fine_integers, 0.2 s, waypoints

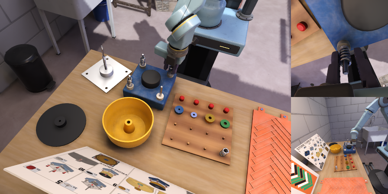R 512 -39 88, 0 0 -100, -21 -98 0, 25. Base. Camera 1013 39 605, -54 -20 -82, -38 93 3
51230,-3867,8755,-31202,3266,50,2479,0,0,0

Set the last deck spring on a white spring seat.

51230,-3867,12755,-31264,3146,31,2479,0,0,0
